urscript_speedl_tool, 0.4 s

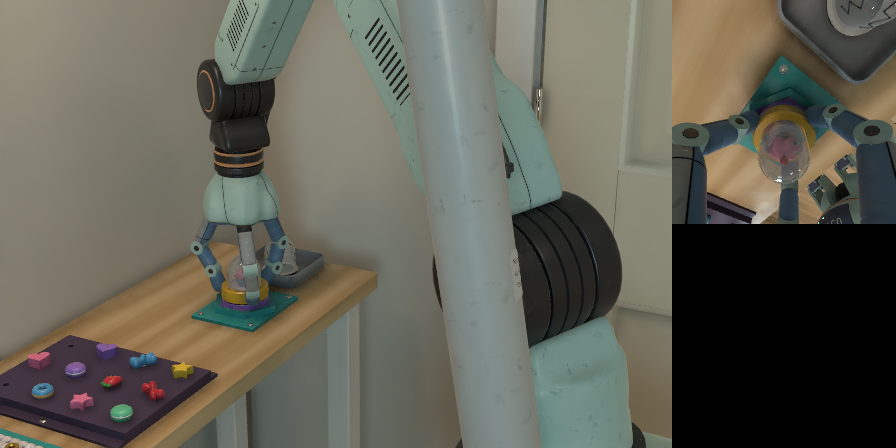R -120 547 1291, 0 100 0, 94 0 -35, 51, tips 0 -33 146, 31 12 146, -25 22 146. Base. Camera 581, 0 34 94, 100 1 0

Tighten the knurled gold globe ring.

speedl(in_tool([0.001, 0.000, 0.000, 0.00, 0.00, -0.20]), a=5)
rq_move(190)
set_thumb([0.000, 0.000, 0.000])
set_index([-0.001, 0.005, 0.001])
set_middle([-0.002, -0.005, 0.000])
set_base([0.000, 0.000, 0.000])
